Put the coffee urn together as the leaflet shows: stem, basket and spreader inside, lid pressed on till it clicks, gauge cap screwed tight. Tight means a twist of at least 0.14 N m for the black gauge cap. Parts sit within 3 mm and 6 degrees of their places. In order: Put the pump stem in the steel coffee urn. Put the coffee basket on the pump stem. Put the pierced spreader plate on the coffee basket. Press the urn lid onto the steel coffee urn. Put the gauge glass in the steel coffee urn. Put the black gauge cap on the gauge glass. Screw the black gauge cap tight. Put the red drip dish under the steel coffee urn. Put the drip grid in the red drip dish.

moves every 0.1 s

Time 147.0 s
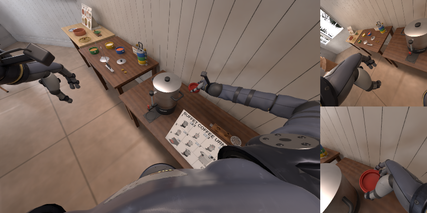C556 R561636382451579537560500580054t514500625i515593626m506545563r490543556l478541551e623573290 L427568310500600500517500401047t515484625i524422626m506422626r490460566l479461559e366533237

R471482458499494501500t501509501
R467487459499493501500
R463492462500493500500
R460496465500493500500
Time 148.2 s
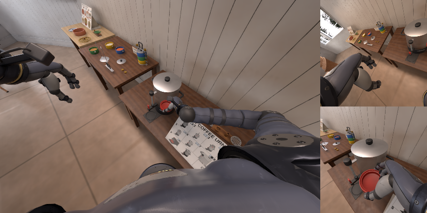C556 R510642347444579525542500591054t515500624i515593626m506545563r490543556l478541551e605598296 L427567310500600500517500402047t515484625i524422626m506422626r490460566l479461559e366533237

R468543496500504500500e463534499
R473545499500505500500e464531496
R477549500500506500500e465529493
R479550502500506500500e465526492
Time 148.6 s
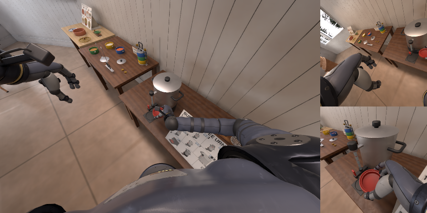C556 R498662346446579529548500588054t515500624i515593626m506545563r490543556l478541551e590612295 L427568310500600500517500401047t515484625i524422626m506422626r490460566l479461559e366533237

R481550504500507500500e464523491
R483550505500507500500e462521491 L500500500
R484551507500507500500e461518492
R485550510500507500500e458515493
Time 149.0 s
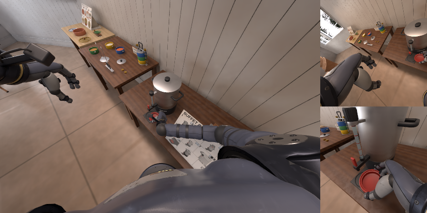C556 R490684348449579534556500583054t515500624i515593626m506545563r490543556l478541551e573621291 L427568310500600500517500401047t515484625i524422626m506422626r490460566l479461559e366533237

R487546514500506500500e457511496
R488540519500505500500e457506500
R488527527e460500506
R489513532e466495511
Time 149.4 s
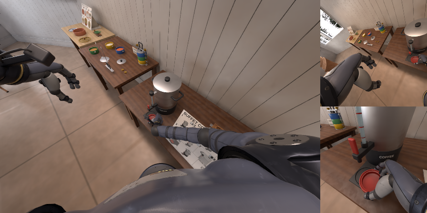C556 R485700355451579538561500579054t515500624i515593626m506545563r490543556l478541551e555624291 L427568310500600500517500402047t515484625i524422626m506422626r490460566l479461559e366533237

R491505531e472493512
R493503524e477494509
R496501513e486497505
R499500504e495499502
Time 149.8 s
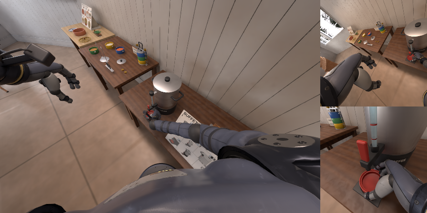C556 R481703366451579538562500579054t515500624i515593626m506545563r490543556l478541551e546621294 L427568310500600500517500401047t515484625i524422626m506422626r490460566l479461559e366533237

Re500500501
hold
R501500500
R501503501
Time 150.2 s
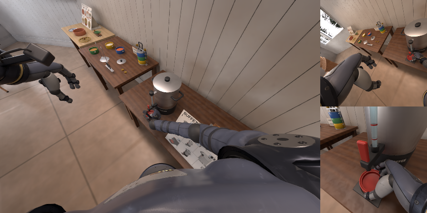C556 R481703367451579538562500579054t515500624i515593626m506545563r490543556l478541551e546621295 L427568310500600500517500401047t515484625i524422626m506422626r490460566l479461559e366533237

R501505501
R500506501
R499505500
R500503500
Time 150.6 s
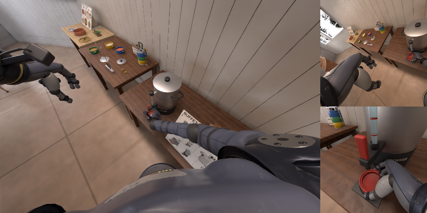C556 R481705367451579538562500579054t515500624i515593626m506545563r490543556l478541551e543621294 L427568310500600500517500402047t515484625i524422626m506422626r490460566l479461559e366533237

hold
R500500500500501500500
R500500500
hold
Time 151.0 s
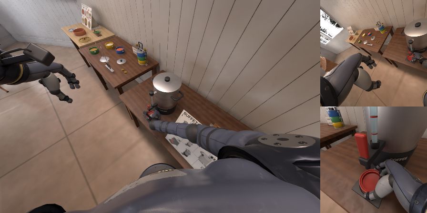C556 R481705367452579538562500578054t515500624i515593626m506545563r490543556l478541551e542621294 L427568310500600500517500401047t515484625i524422626m506422626r490460566l479461559e366533237

Rt500507501i500493500
Rt500502500i500498500
Rt500499500i500501500
Rt500498500i500502500
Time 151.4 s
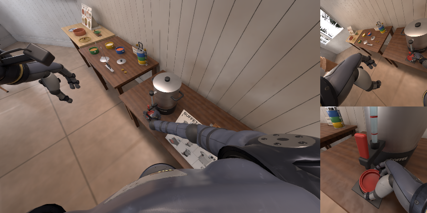C556 R481705367452579538562500578056t515499624i515594626m506545563r490543556l478541551e542621294 L427568310500600500517500401047t515484625i524422626m506422626r490460566l479461559e366533237

Rt500497500i500503500
hold
Rt500497500m500499503r500499502l500499502
Ri500501500m500499506r500496503l500499504
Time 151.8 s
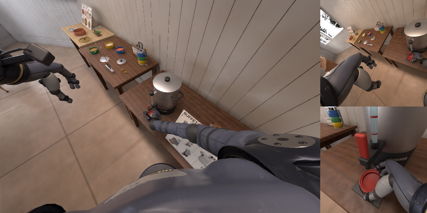C556 R481705367452579538562500578061t515495624i515597626m506545563r490543556l478541552e542621294 L427568310500600500517500401047t515484625i524422626m506422626r490460566l479461559e366533237

Rt500499500i500501500r500499505l500499503
Ri500501500m500500506r500499503l501499505
Ri500501500m500500505r500500502
Rm500499505r500501504l501499504
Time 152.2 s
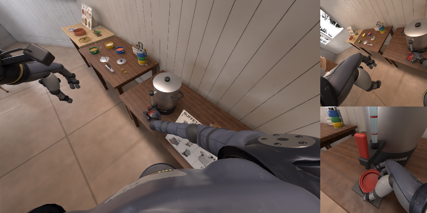C556 R481705367452579538562500578062t515494624i515598625m506544570r490541561l478539557e542621294 L427568310500600500517500401047t515484625i524422626m506422626r490460566l479461559e366533237

Rr500501504l500500502
Rr500500502
Rr500499501
Rr500499501
hold
R500499499r500500501
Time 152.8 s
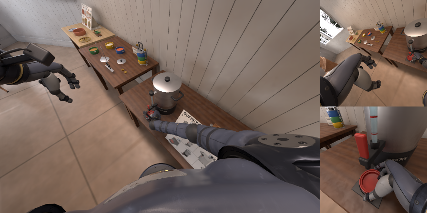C556 R481705367452579538562500578062t515495624i515599625m506543574r490540565l478539559e543621294 L427568310500600500517500401047t515484625i524422626m506422626r490460566l479461559e366533237

R503493496
R507488491
R511488480
R512490469
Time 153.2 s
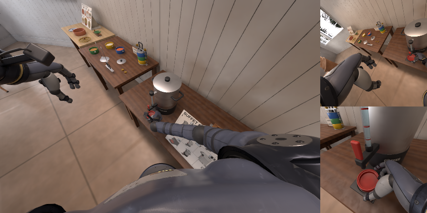C556 R484701361452579538562500578062t515494624i515599625m506543574r490540566l478539559e551623293 L427568310500600500517500401047t515484625i524422626m506422626r490460566l479461559e366533237

R510485464e533505489
R504477465t500496500i500504499e529502492
R493465472e520501496
R483456480500499500500e509500500
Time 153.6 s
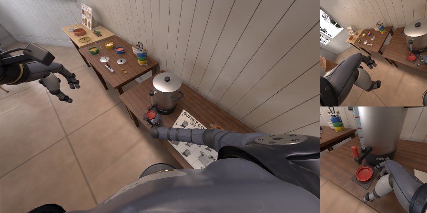C556 R485692349452579538562500578066t515491624i515602625m506543574r490540566l478539559e563624289 L427568310500600500517500401047t515484625i524422626m506422626r490460566l479461559e366533238

R477450488e500498504
R476449492500499500500e494496507
R477449495500498500500e492496509
R479448497500498500500e491495511
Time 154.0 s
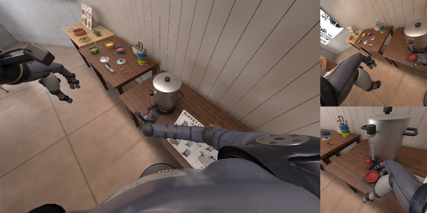C556 R476670344451579537561500579067t515491624i515603625m506543574r490540566l478539559e562623292 L427568310500600500517500401047t515484625i524422626m506422626r490460566l479461559e366533237

R483446501500498500500e491493514
R486446504500497500500e492491516
R492446508500496500500e496489518
R499446512500495500500e501486520
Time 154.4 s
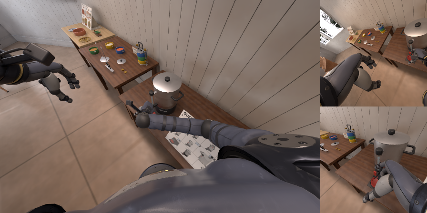C556 R470644346449579535557500582067t515491624i515603625m506543574r490540566l478539559e559619298 L427568310500600500517500401047t515484625i524422626m506422626r490460566l479461559e366533237

R508448518500495500500e509483522
R515451522500494500500e516481522
R522455525500494500500e524480520
R528459527501493500500e529478517
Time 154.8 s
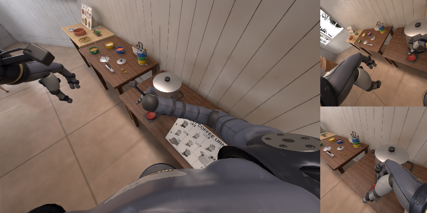C556 R477624355447579530549500587067t515491624i515603625m506543574r490540566l478539559e565612307 L427568310500600500517500401047t515484625i524422626m506422626r490460566l479461559e366533237

R532464529501493500500e535477514
R536468530500493501500e538476510
R539472531500493501500e541476505
R542477531500493500500e542475501
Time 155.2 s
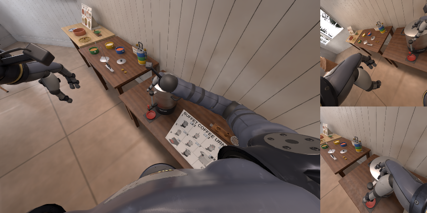C556 R492611368443579525540500592067t515491624i515603625m506543574r490540566l478539559e581602312 L427568310500600500517500401047t515484625i524422626m506422626r490460566l479461559e366533237

R544483531500493500500e542475497
R546487531500493500500e541476493
R547492531500494500500e538477490
R548498530500494500500
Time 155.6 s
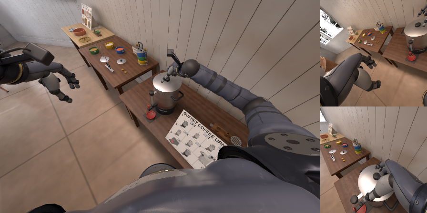C556 R511606381442579519531500595068t515491624i515603625m506543574r490540566l478539559e598591309 L427567310500600500517500401047t515484625i524422626m506422626r490460566l479461559e366533237

R548505529500494500500
R549511527500495500500
R548516524500495500500
R547522520500496500500
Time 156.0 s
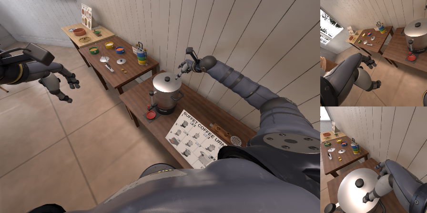C556 R529611391440579514523500597068t515491624i515603625m506543574r490540566l478539559e609584303 L427568310500600500517500401047t515484625i524422626m506422626r490460566l479461559e366533237

R546527517501497500500
R545531513501497500500e514492488
R544534509e512493489
R543536505500499500500
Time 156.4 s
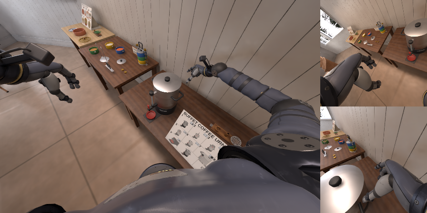C556 R549623397440579512519500598068t515491624i515603625m506543574r490540566l478539559e615581298 L427568310500600500517500401047t515484625i524422626m506422626r490460566l479461559e366533237

R542537500
R542538496
R541537492500501500500
R540537487500502500500
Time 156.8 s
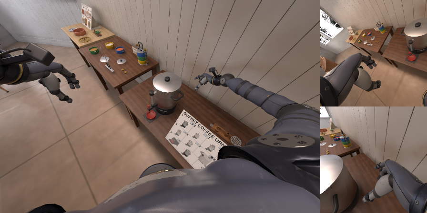C556 R568641395439579512519500598068t515491624i515603625m506543574r490540566l478539559e618582293 L427568310500600500517500401047t515484625i524422626m506422626r490460566l479461559e366533237

R540536482500502500500
R539535479500503500500
R538533475500503500500
R537531472500503500500
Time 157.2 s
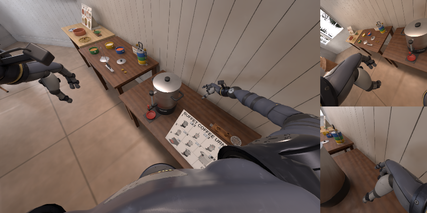C556 R585656386440579514523500597068t515491624i515603625m506543574r490540566l478539559e621584285 L427568310500600500517500401047t515484625i524422626m506422626r490460566l479461559e366533237

R536529468500504500500
R535527465500505500500
R534525463500505500500
R534524462500505500500
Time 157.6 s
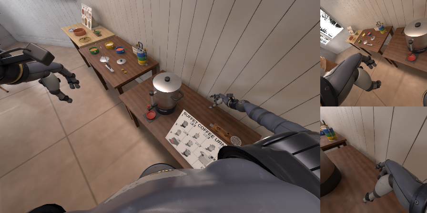C556 R598666373441578518529500596068t515491624i515603625m506543574r490540566l478539559e624590272 L427568310500600500517500401047t515484625i524422626m506422626r490460566l479461559e366533237

R534522461500505500500
R533521459500505500500
R532519458500506500500
R532519457500506500500e495510465
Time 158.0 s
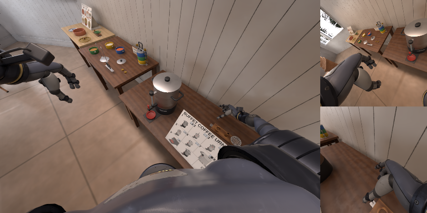C556 R613675356443579523537500593068t515491624i515603625m506543574r490540566l478539559e622596255 L427568310500600500517500401047t515484625i524422626m506422626r490460566l479461559e366533237

R531518457500506500500e493509467
R531518456500506500500
R530517456500506500500
R530518455499506500500
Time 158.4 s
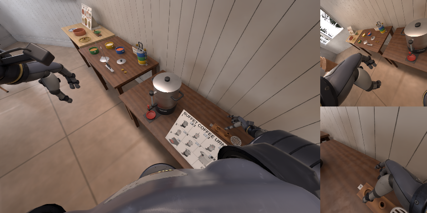C556 R628683335445579529546500589068t515491624i515603625m506543574r490540566l478539559e618601242 L427568310500600500517500401047t515484625i524422626m506422626r490460566l479461559e366533237

R529518455500506500500
R528518456500506500500
R526519457500506500500e488509488
R525520460500505500500e490509495
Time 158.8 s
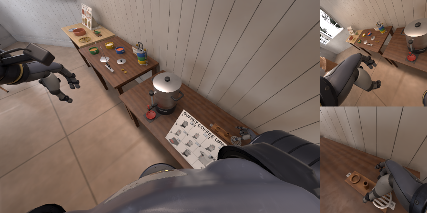C556 R640691317448579533554500584068t515491624i515603625m506543574r490540566l478539559e613606234 L427568310500600500517500401047t515484625i524422626m506422626r490460566l479461559e366533238

R519519469500504500500e491510502
R512516480500503500500
R506509490
hold
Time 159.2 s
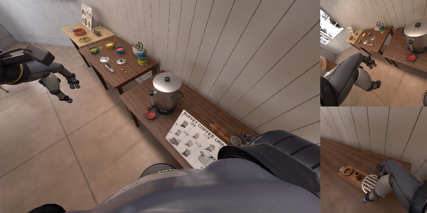C556 R645696309449578535557500582068t515491624i515603625m506543574r490540566l478539559e609609235 L427568310500600500517500401047t515484625i524422626m506422626r490460566l479461559e366533237

hold
hold
R500507500t500503501i500496501
R500514500t500507502i500492502m500500499
R499516501t500503501i500498501m500501500
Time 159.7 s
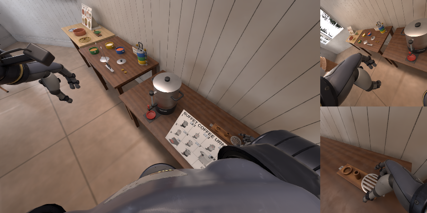C556 R645699309449579535557500582063t515493625i515599626m506543574r490540566l478539559e609611239 L427568310500600500517500401047t515484625i524422626m506422626r490460566l479461559e366533238

R500513501t500503501i500496501
R500508500t500506501i500493501m500500497r500500497l501500498
Rt500507501i500492501
Rm500500497r500500497l501501497
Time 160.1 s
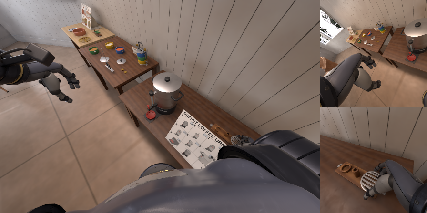C556 R645703309449579535557500582053t515499626i515591627m506544572r490540564l479539558e607613243 L427568310500600500517500401047t515484625i524422626m506422626r490460566l479461559e366533237

Rt500495498i500504498m500500503r500500503l500500502
Rt500502498i500497498
Rt500504498i500494499
Rt500509499i500496500
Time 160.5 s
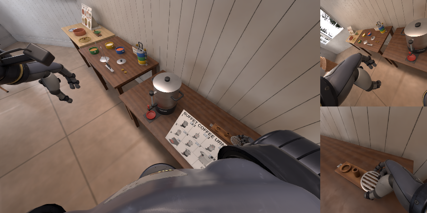C556 R645703309449579535557500582049t515502625i515589625m506544574r490540566l479539560e607613243 L427568310500600500517500401047t515484625i524422626m506422626r490460566l479461559e366533237

Rt500499500i500498500
Rt500503501i500493500m500500498r500500498l500500498
Rt500505501i500490500m500500497r500500497
Rt500508501m500500497l501500497
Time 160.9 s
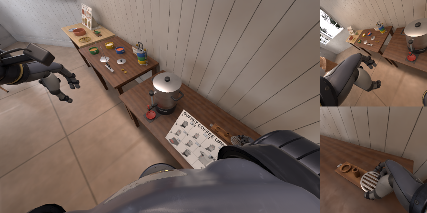C556 R645703309449579535557500582049t515502625i515587625m506544573r490540565l479539558e607613244 L427568310500600500517500401047t515484625i524422626m506422626r490460566l479461559e366533237

Rt500510500i501492500m500500497r500500497
Rm500500497r500500497l501501497
Rm500500497r500500497
R500498500m500500497r500500497l500500498
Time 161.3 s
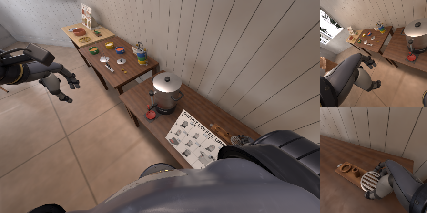C556 R645703309449579535557500582048t515503624i515587625m506544568r490540561l479540555e607613243 L427568310500600500517500401047t515484625i524422626m506422626r490460566l479461559e366533237

R499489501m500500497r500500497l500500498
R496478504500498500500
R486468510500492500500t501509501i500491500m500500497r500501498l500501498
R475464518500487500500e518476479
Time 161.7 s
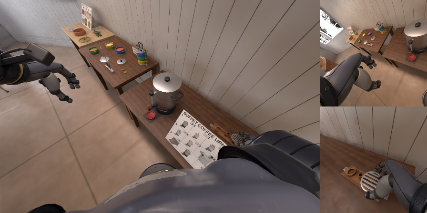C556 R641693312447579531550500586048t515503625i515587625m506544565r491541558l479541552e610609235 L427568310500600500517500401047t515484625i524422626m506422626r490460566l479461559e366533238

R465466524500483500500
R460470527500482501500m500501498r499501499l500501499
R458472528500481501500
R457472528500482500500
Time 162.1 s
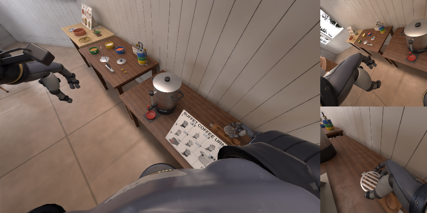C556 R624680323441579516526500597048t515503625i515587625m506545563r490542557l478542551e618599233 L427568310500600500517500401047t515484625i524422626m506422626r490460566l479461559e366533237

R457472527500483500500r500501499e517481516
R456473526500484501500e517481520
R456473525500485501500
R456472524500486500500
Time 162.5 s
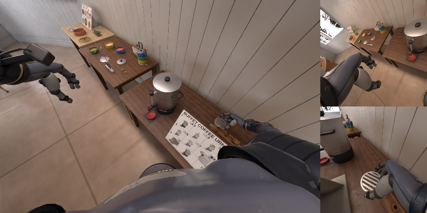C556 R605668333439579502503501600048t515503625i515587625m506545562r490542556l478542551e625591241 L427568310500600500517500401047t515484625i524422626m506422626r490460566l479461559e366533237

R456471523500487500500
R455471522500488501500
R454471521501490501500e510480529
R454471520501491500500e510476531
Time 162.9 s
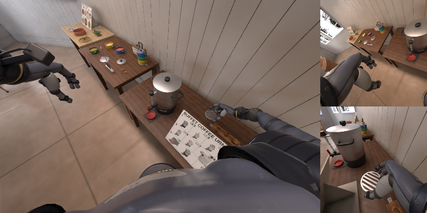C556 R585656342439579492487500599048t515503625i515587625m506545562r490542556l478542551e629583252 L427568310500600500517500401047t515484625i524422626m506422626r490460566l479461559e366533237

R454471518500492500500
R453472517500494500500
R452473515500495500500
R451473513500496500500
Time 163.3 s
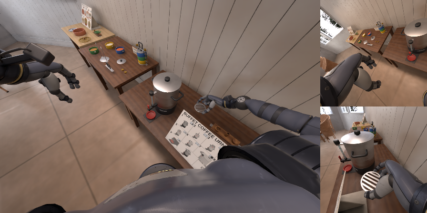C556 R565645349440579486477501597048t515503625i515587625m506545562r490542556l478542551e632573267 L427568310500600500517500402047t515484625i524422626m506422626r490460566l479461559e366533237

R450475511e496487531
R450477508e494500522
R452482504500503501500
R456487501500505501500
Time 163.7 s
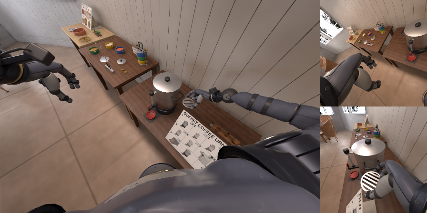C556 R544636351440579486478501598048t515503625i515587625m506545562r490542556l478542551e630571277 L427568310500600500517500402047t515484625i524422626m506422626r490460566l479461559e366533237

R456492497500506501500e486539501
R455498493500509500500e479557492
R455504490500513500500
R456512487501516500500
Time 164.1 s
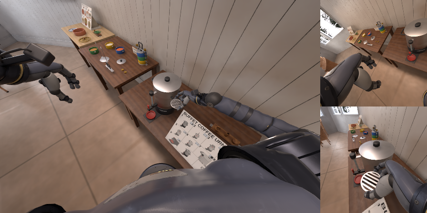C556 R525636348438578495493501600048t515503625i515587625m506545562r490542556l478542551e621593275 L427568310500600500517500401047t515484625i524422626m506422626r490460566l479461559e366533237

R457519484501519499500
R460526482501520499500
R464531483500520500500
R467538486500520500500
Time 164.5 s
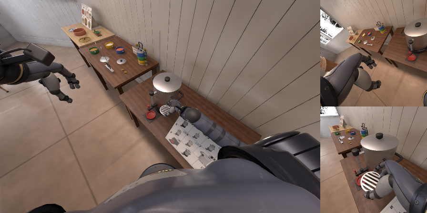C556 R509648342439578513521501598048t515503625i515587625m506545562r490542556l478542551e597620262 L427568310500600500517500401047t515484625i524422626m506422626r490460566l479461559e366533238

R469544489500519499500e435534461
R471548494500518499500t499509500i501491500e437524467
R472551499500517499500e446515480
R474552505500515499500e460509501
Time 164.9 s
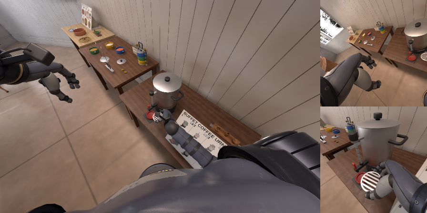C556 R497668341445579528546501589048t514503625i515587625m506545562r490542556l478542551e572631249 L427568310500600500517500402047t515484625i524422626m506422626r490460566l479461559e366533238

R477552511501513500500e472505519
R480551516500511500500e477503531
R483550519500509500500e476501537
R485546524500508500500e470499535
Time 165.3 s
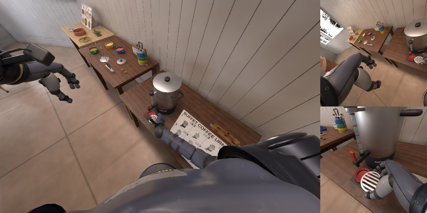C556 R488690348450579536559500581048t514503625i515587625m506545562r490542556l478542551e560633260 L427568310500600500517500402047t515484625i524422626m506422626r490460566l479461559e366533237

R486541527500506500500t502509500e464496532
R486527531
R488515533
R491507531
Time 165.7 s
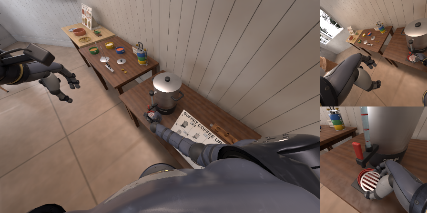C556 R483700362451578538562500579048t515503624i515587625m506545562r490542556l478542551e546630273 L427568310500600500517500401047t515484625i524422626m506422626r490460566l479461559e367533237

R493504524
R496502514
hold
hold
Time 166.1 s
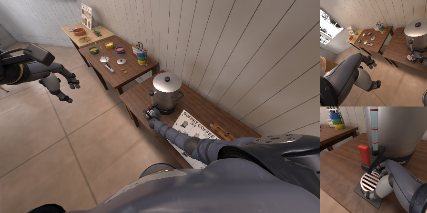C556 R481701367451579538562500579048t515503624i515587625m506545562r490542556l478542551e540628279 L427568310500600500517500401047t515484625i524422626m506422626r490460566l479461559e366533237

hold
R502502499
R502504499
R502505500
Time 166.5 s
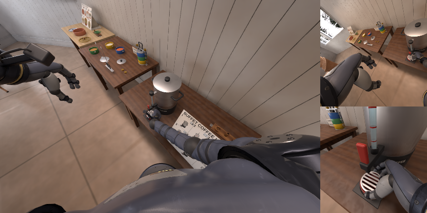C556 R481702367451579538562500579048t515503624i515587625m506545562r490542556l478542551e540628279 L427568310500600500517500401047t515484625i524422626m506422626r490460566l479461559e366533237

R501504500e501498506
Re502499505
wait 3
R500501500t500504500i500496500
Rt499500500i499500500
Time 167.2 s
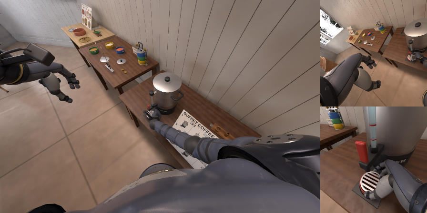C556 R482703367451579538562500579049t515502624i515587625m506545562r490542556l478542551e541627281 L427568310500600500517500401047t515484625i524422626m506422626r490460566l479461559e366533238

Rt500499500i500502500
Rt500497500i500503500
Rt500497500i500504500
Rt500495500i499508500m500499503r500499502l500499501
